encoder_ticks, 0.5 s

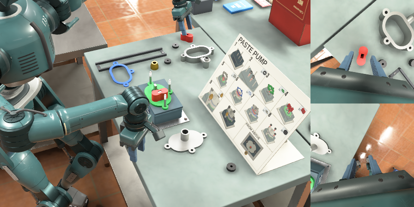R joints 96 29 -98 80 -84 87 -125, 537 -141 143, 0 0 -100, -7 -100 0, 37. L joints 95 81 -118 50 -60 60 -47, 407 702 56, 31 -4 -95, -13 -99 0, 51. Torso joints 364. Base. Camera 879 -829 1044, -28 68 -68, 92 38 0
3144,2372,938,2954,1093,3033,621,37,3132,2974,702,2613,1368,2731,1508,51,364,0,0,2048

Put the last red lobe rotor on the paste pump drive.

3144,2373,938,2955,1093,3033,621,37,3049,2947,697,2587,1447,2674,1469,51,364,0,0,2048
